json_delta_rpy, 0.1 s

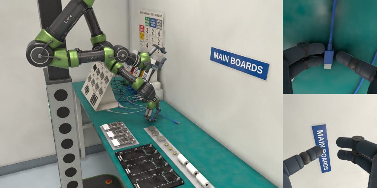R 388 -232 1263, 98 -4 20, -20 1 98, 21, tips 0 -20 129, 12 18 131, -12 19 131. L 418 -39 801, 0 0 -100, 90 44 0, 18, tips 0 18 130, 12 -16 131, -12 -17 131. Base. Camera -196 -1329 1557, 35 86 -38, 92 -38 0

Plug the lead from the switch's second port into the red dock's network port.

{"left": {"position": {"x": -0.4, "y": 0.1, "z": -0.1}, "grip": 0.07, "thumb": {"thumb_x": 0.0, "thumb_y": -1.5, "thumb_z": -0.2}, "index": {"index_x": 0.0, "index_y": 1.7, "index_z": 0.0}, "middle": {"middle_x": 0.0, "middle_y": 2.2, "middle_z": 0.0}}}
